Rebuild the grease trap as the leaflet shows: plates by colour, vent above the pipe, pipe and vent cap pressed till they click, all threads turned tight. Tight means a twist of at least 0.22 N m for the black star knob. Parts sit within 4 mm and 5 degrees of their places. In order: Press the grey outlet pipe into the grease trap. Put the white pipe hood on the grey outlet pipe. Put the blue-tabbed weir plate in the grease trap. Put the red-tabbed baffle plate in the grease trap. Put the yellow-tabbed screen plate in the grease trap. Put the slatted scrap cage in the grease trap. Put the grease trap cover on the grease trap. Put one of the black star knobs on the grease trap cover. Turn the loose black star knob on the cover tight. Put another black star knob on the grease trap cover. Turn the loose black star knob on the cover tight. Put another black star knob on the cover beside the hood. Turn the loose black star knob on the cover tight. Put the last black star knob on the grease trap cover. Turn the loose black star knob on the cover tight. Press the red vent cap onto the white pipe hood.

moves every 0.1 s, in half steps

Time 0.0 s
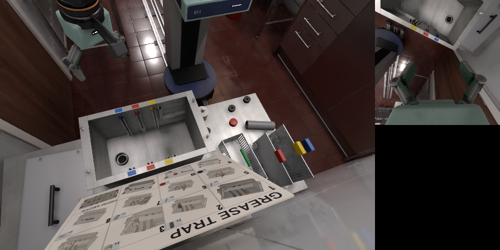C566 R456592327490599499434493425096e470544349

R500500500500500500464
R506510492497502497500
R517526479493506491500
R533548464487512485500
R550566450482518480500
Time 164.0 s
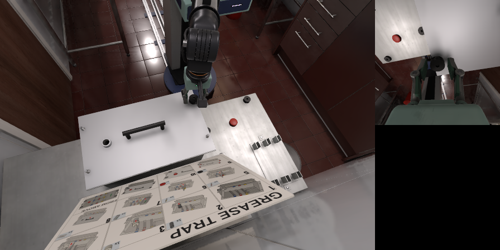C566 R515641337500600500403500475046e517587362

R500500500500372500500
R500500500500372500500
R500500500501372502500
R500500500501372502500
R500500500500372500500
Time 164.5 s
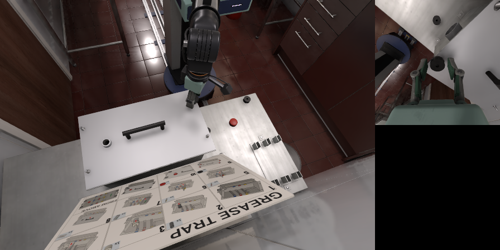C566 R515641337500600500465500406046e517587362

R500500500500372500500
R500500500500372500500
R500500500500372500500
R500500500500372500500
R500500500500378500500
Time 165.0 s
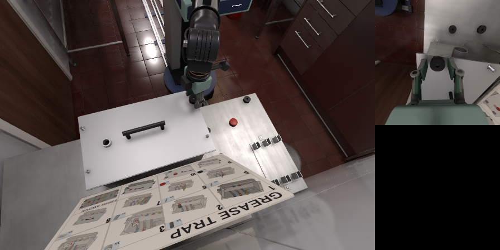C566 R515641337500600500557500418046e517587362

R500500500500416500500
R500502500500466500460
R500502500500532500460
R500500500500584500460
R500500500500616500463
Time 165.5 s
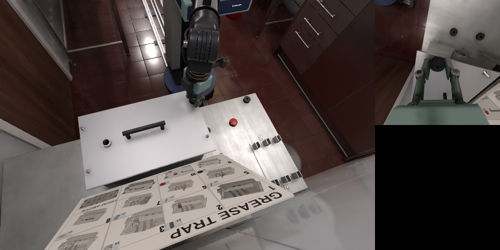C566 R515641337500600500561500421033e517587362

R500500500500626500500
R500500500500630500500
R500500500500630500500
R500500500500630500500
R500500500500630500500
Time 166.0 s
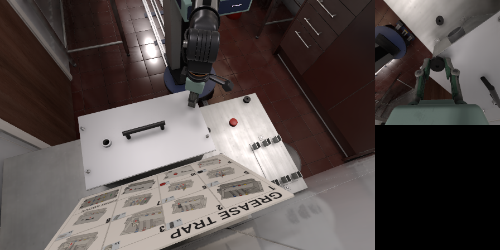C566 R515641337500600500461500408033e517587362

R500500500500630500500
R500500500500630500500
R500500500500630500500
R500498500500630500500
R500498500500630500500
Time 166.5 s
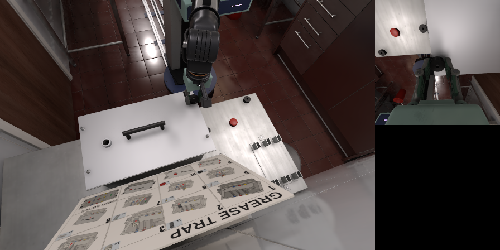C566 R515641337500600500402500481033e517587362

R500498500498630501500
R500498500498630501500
R500498500500630500500
R500498500500630500500
R500498500500630500500
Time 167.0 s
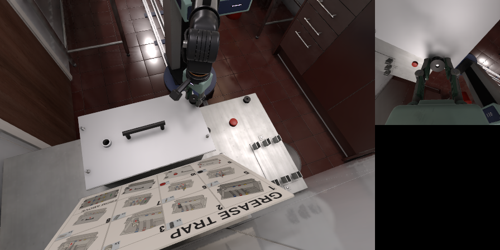C566 R515641337500600500430500571033e517587362

R500498500500630500500
R500498500500630500500
R500498500500630500500
R500498500500628500500
R500498500500628500500
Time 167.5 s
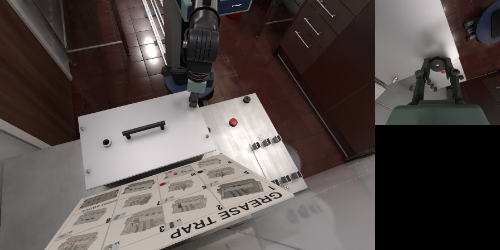C566 R515641337500600500510500600033e517587362

R500498500500630500500
R500498500500630500500
R500498500500630500500
R500498500500630500500
R500498500500624500500
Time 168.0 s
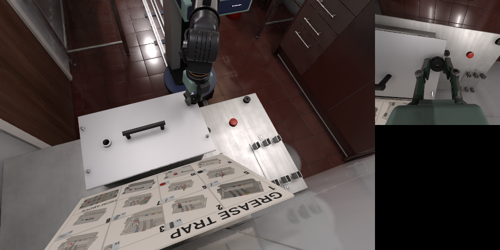C566 R515641337500600500592500539033e517587362

R500498500500586500500
R500498500500544500500
hold
R500498500500504500500
hold
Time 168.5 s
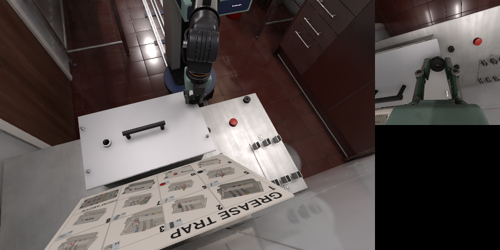C566 R515641337500600500599500512033e517587362

hold
R500498500500492500513
R500498500500476500500
R500498500500442500500
R500498500500408500500
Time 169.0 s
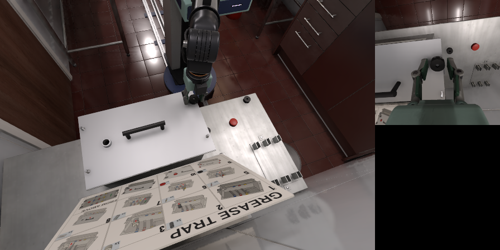C566 R515641337500600500595500532046e517587362

R501500502500384500500
R500500500500374500500
R500500500500372500500
R500500500500372500500
R500500500500372500500
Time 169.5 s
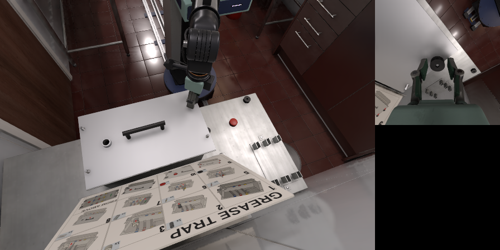C566 R515641337500600500530500595046e517587362

R500500500500372500500
R500500500500372500500
R500500500500372500500
R500500500500372500500
R500500500500372500500
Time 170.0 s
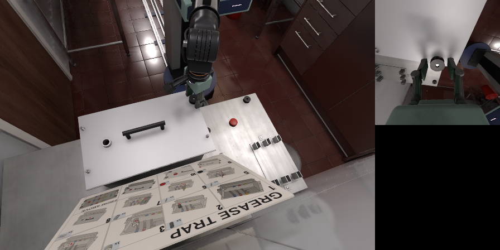C566 R515641337500600500439500579046e517587362

R500500500500372500500
R500500500500372500500
R500500500501372502500
R500500500501372502500
R500500500500372500500
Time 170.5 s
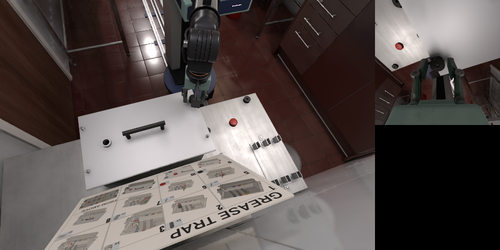C566 R515641337500600500400500494046e517587362

R500500500500372500500
R500500500500372500500
R500500500500372500500
R500500500500372500500
R500500500500372500500
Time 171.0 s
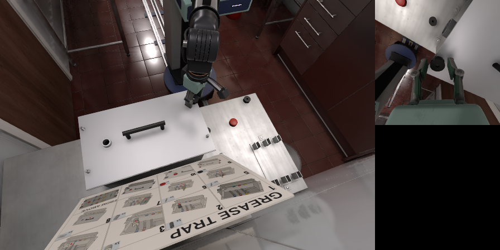C566 R515641337500600500440500420046e517587362

R500500500500372500500
R500500500500372500500
R500500500500372500500
R500500500500372500500
R500500500500372500500
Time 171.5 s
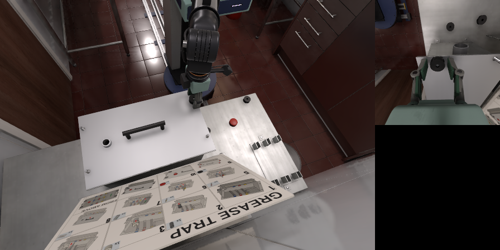C566 R515641337500600500541500409046e517587362

R500500500500378500500
R500500500500416500500
R500500500500466500460
R500500500498532501460
R500500500498584501460
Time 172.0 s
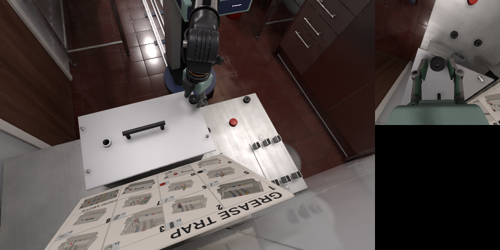C566 R515641337500600500567500426046e517587362

R500500500500616500500
R500500500500626500500
R500500500500628500500
R500500500500630500500
R500500500500630500466
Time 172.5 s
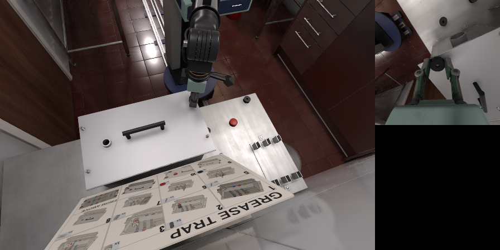C566 R515641337500600500479500402033e517587362

R500500500500630500500
R500500500500630500500
R500500500500630500500
R500500500500630500500
R500500500500630500500
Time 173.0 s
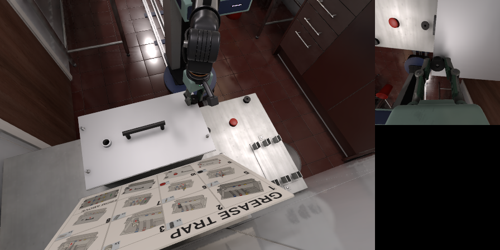C566 R515641337499600500407500462033e517587362

R500500500500630500500
R500500500500630500500
R500500500500630500500
R500500500498630501500
R500500500498630501500
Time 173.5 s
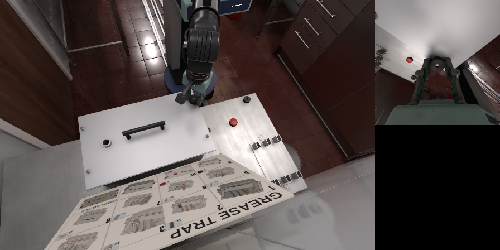C566 R515641337500600500417500556033e517587362

R500500500498630501500
R500500500498630501500
R500500500500630500500
R500500500498630501500
R500500500498630501500
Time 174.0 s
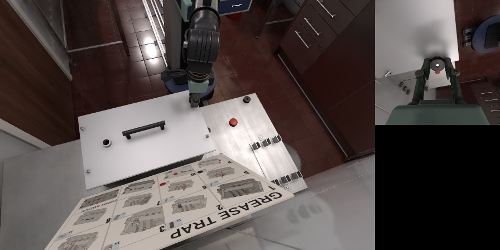C566 R515641337500600500500500600033e517587362

R500500500498630501500
R500500500498630501500
R500500500498630501500
R500500500498628501500
R500500500498628501500
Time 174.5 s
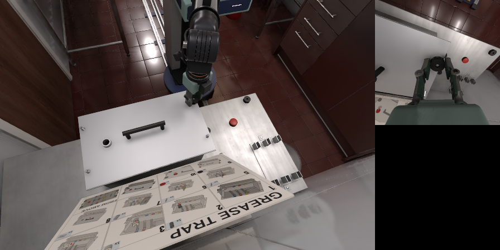C566 R515641337500600501583500556033e517587362

R500500500498622501500
R500500500498588501500
hold
hold
hold
